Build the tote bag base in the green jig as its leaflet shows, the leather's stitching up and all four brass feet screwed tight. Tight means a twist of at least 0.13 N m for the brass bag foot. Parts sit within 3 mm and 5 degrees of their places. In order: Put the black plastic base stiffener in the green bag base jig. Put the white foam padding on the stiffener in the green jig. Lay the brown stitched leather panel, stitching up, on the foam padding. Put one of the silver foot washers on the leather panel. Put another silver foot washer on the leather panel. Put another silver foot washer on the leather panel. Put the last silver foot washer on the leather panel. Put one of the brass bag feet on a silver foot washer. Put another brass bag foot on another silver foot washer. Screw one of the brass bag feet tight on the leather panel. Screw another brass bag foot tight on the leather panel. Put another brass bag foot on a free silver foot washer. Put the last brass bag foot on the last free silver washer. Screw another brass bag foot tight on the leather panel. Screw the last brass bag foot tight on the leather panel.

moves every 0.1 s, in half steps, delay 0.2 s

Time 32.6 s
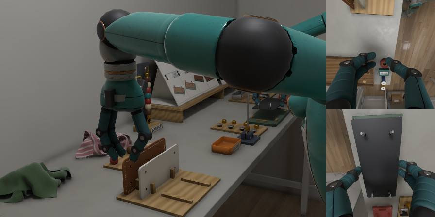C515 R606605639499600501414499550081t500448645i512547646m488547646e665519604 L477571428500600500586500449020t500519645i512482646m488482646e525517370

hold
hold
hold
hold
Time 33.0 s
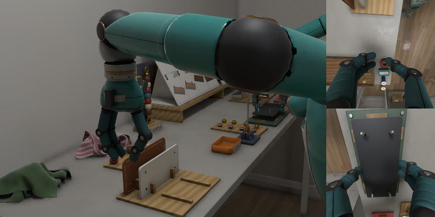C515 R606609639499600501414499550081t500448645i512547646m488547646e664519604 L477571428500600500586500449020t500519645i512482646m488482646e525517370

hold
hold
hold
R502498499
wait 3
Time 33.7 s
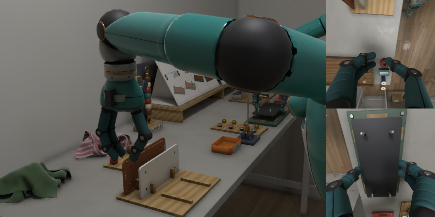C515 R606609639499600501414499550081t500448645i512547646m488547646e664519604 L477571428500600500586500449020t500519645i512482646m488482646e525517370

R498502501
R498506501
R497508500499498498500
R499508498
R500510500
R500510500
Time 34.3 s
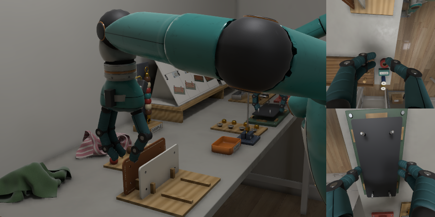C515 R605610639499600500413499550081t500448645i512547646m488547646e663520605 L477571428500600500586500449020t500519645i512482646m488482646e525517370

R500510500
R500508500
R500506500
hold
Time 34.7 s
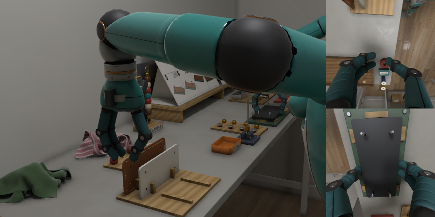C515 R606612639500600500413500550081t500448645i512547646m488547646e663520605 L477571428500600500586500449020t500519645i512482646m488482646e525517370

Rt500504500i500497500m500497500
Rt500501500i500500501m500500501
Rt500498500i500502500m500502500
Rt500497500i500503500m500503500
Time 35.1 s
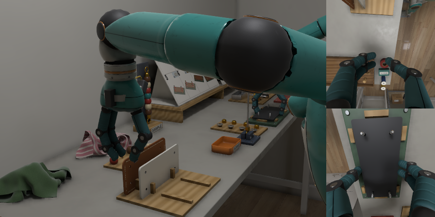C515 R605613639500600500413499550082t500448645i512547647m488547647e662520605 L477571428500600500586500449020t500519645i512482646m488482646e525517370

Rt500496500i500504500m500504500
Rt500495500i500508500m500508500
Rt500497500i500506500m500506500
hold
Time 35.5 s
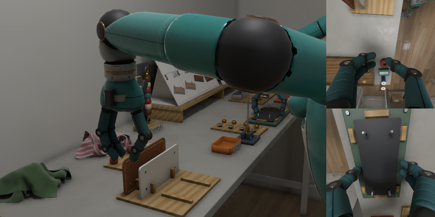C515 R605613639500600500413499550091t500444645i512552647m488552647e662520605 L477571428500600500586500449020t500519645i512482646m488482646e525517370

hold
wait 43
R500486500 L506502516
R500468500t500498500i500502500m500503500 L513506536
R495450494500498503500 L526512565
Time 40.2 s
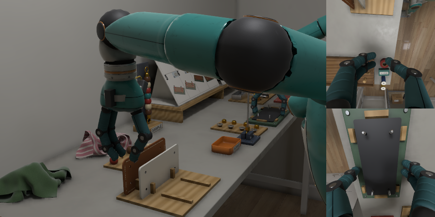C515 R606612639500600500413500550096t500443645i512556647m488556647e663520605 L477571428500600500586500449020t500519645i512482646m488482646e524517371

R487440482500494506500i500502500m500502500 L535518592e456524541
R474430461498486510500 L541522610
R461422444498480515500 L544522616
R455420433497476518500 L546526619
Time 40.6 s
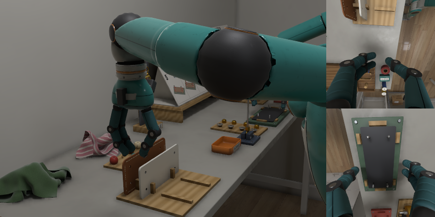C515 R603601636496600500412497547099t500441645i512557647m488558647e667515602 L483574445500600500586500449020t500519645i512482646m488482646e515523379

R454416429499474520500 L545522618501500502500
R452414427497474521500 L543522619
R452414427497474521500 L545522618
R451414429497474521500 L544522613e472522607
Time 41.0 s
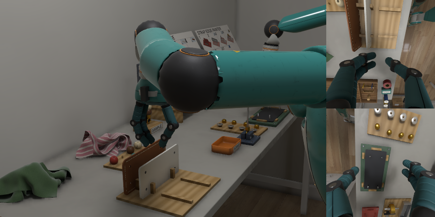C515 R593583621483599498406484530100t500441645i512558647m488558647e672511599 L493579470500600500586500449020t500519645i512482646m488482646e504532400

R451414429497472521500 L539518602
R449416427497470521500 L528514577
R448422423497470524500 L518510548
R444426418497468527500 L507504520
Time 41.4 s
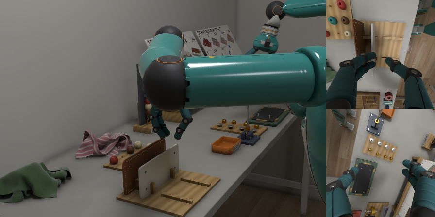C515 R582564605469595492405470511100t500441645i512558647m488558647e673509598 L503583494500600499586500449020t500519645i512482646m488482646e499536421

R444436416497468524500 L501500504
R439450410497468524500 L500500500
R435466408496470525500
R435492405497468527500
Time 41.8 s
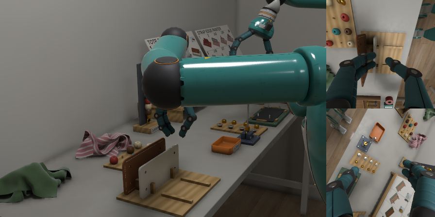C515 R569549587455588482412453489100t500441645i512558647m488558647e667509600 L504584498500600500586500449020t500519645i512482646m488482646e499536424

R434516404497468527500e449508518
R435536405497472524500
R438550408497478518500
R440566414499482514500
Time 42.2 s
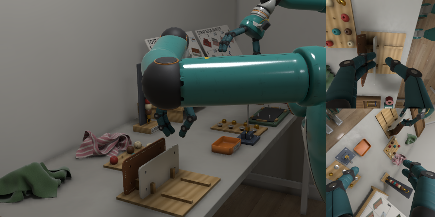C515 R554549566446578469427438471100t500441645i512558647m488558647e655511605 L504584498500600500586500449020t500519645i512482646m488482646e499537424

R444574418499484514500
R451574426498486513500
R455566433498488510500e422536505
R466548452498492507500
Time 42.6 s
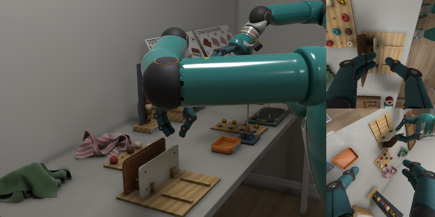C515 R541563548443572460439430462100t500441645i512558647m488558647e637519608 L504584498500600500586500449020t500519645i512482646m488482646e499537424

R481530472500496506500
R492514488
hold
hold
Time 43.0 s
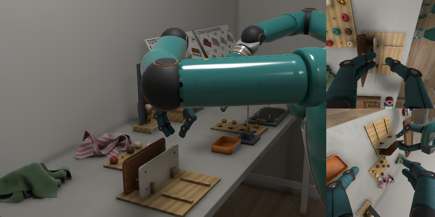C515 R535571539442568456445427459100t500441645i512558647m488558647e628524608 L504584498500600500586500449020t500519645i512482646m488482646e499537424

hold
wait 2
R500500500 L493514504503500503500
L487528509507500508500
L485540510508500512500
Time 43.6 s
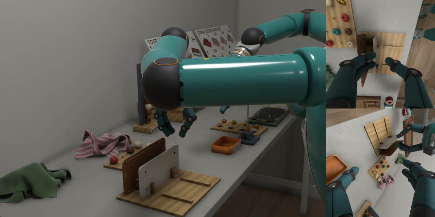C515 R535572539441568457445427459100t500441645i512558647m488558647e628524608 L504584498499600500586501449020t500519645i512482646m488482646e499537424

L484542509508500512500
L490542506
L495538504
L498532501
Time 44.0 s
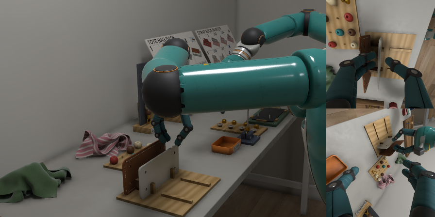C515 R535572539441568457445427459100t500441645i512558647m488558647e628524608 L500593500492600505585509449020t500519645i512482646m488482646e499542422

L500528500
L500516500
hold
L500500500
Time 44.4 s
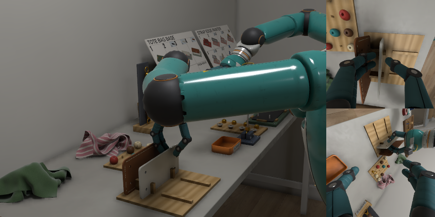C515 R535572538441568457445427459100t500441645i512558647m488558647e628524608 L500599501492600505585510449020t500519645i512482646m488482646e500545422

Lt500495500i500504500m500504500
hold
Lt500495500
Lt500495500i500504500m500504500
Lt500495500i500504500m500504500
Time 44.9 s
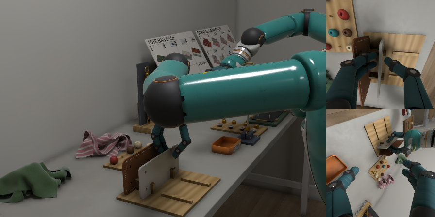C515 R535572538441568457445427459100t500441645i512558647m488558647e628524608 L500600501492600505585510449013t500515645i512485646m488485646e500545422

Lt500495500i500504500m500504500
Lt500495500i500504500m500504500
Lt500495500i500504500m500504500
Lt500499500i500501500m500501500
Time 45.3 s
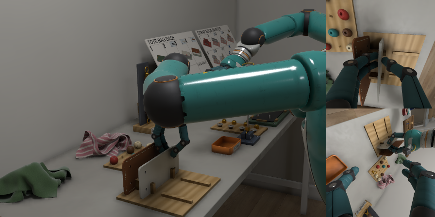C515 R535572539441568457445427459100t500441645i512558647m488558647e628524608 L500599501492600505585510449004t500509645i512489646m488489646e500545422

Lt500495497i500504498m500503498
Lt500490495i500507497m500507497
Lt500487493i500509496m500509496
Lt500488494
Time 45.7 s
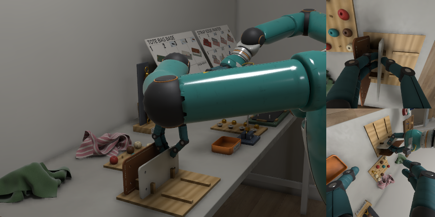C515 R535572539441568457445427459100t500441645i512558647m488558647e628524608 L500599501492600505585510449002t500508646i512490646m488490646e500545422

Li500510496m500510496
hold
hold
L500484500
L500468500
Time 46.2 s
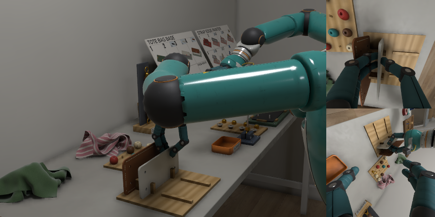C515 R535572539441568457445427459100t500441645i512558647m488558647e628524608 L500599501492600505585510449000t500507645i512490646m488490646e500545422

L502454499
L503448495
L508444479500494497500
L515446468499486490500
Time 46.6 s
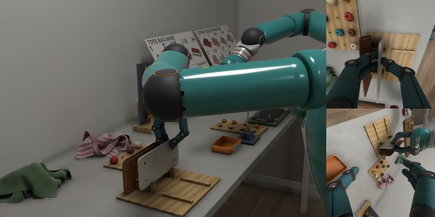C515 R535572539441568457445427459100t500441645i512558647m488558647e628524608 L500590500492600506585510449000t500507645i512490646m488490646e499540422

L520450477500474482500
L521458497502464475500
L516474531501454467500
L510490563501448462500
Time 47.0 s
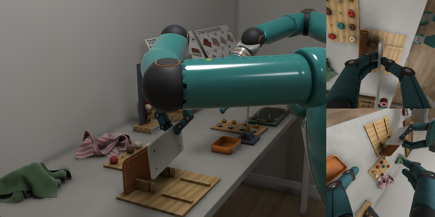C515 R535572538441568457445427459100t500441645i512558647m488558647e628524608 L505579496503600506594499465000t500507645i512490646m488490646e499536419

L506498588501446459500
L504500598503444460500
L506500601503444460500
L506498601505444461500
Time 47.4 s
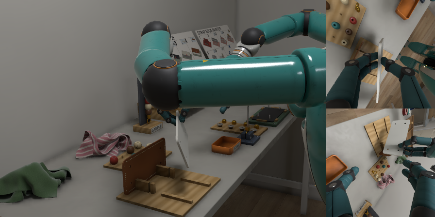C515 R535572539441568457445427459100t500441645i512558647m488558647e628524608 L507578513529595513595470504000t500507645i512490646m488490646e499539433

L506500601505444461500
L507502593504448465500
L504502571502460472500
L503500548503474482500
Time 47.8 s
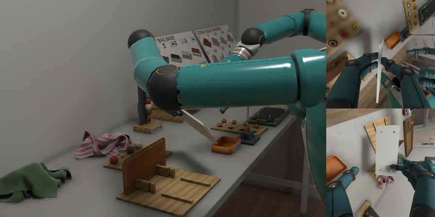C515 R535572539441568457445427459100t500441645i512558647m488558647e628524608 L509578535547583530573444539000t500507645i512490646m488490646e502544446

L501500523503486492500
hold
hold
hold
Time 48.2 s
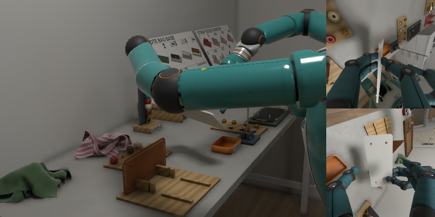C515 R535572538441568457445427459100t500441645i512558647m488558647e628524608 L510578542550578537563438547000t500507645i512490646m488490646e503546449

L500500500
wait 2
R487512501503498500500
R473522500504498502500
R463530498503500503500
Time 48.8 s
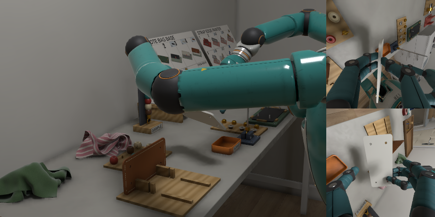C515 R535572539441568457445427459100t500441645i512558647m488558647e627524608 L510578541549578537563438547000t500507645i512490646m488490646e503546449

R462532496503502503500
R469530492503500503500
R477526489
R481522490
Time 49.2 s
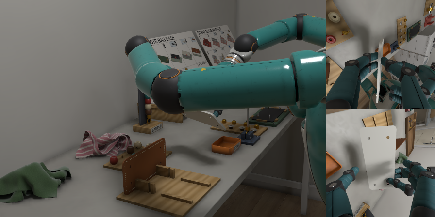C515 R527579538440569458446427457100t500441645i512558647m488558647e619529607 L510578541549578537563438547000t500507645i512490646m488490646e503546449

R485518489
R492510494
hold
R500500500
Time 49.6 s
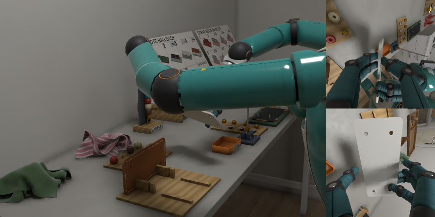C515 R523583536440568458447427457100t500441645i512558647m488558647e615532606 L510578541549578537563438547000t500507645i512490646m488490646e503546449

Rt500506500i500496500m500496500
Rt500507500
Rt500505500i500495500m500495500
Ri500495500m500495500
Rt500501500i500495500m500495500
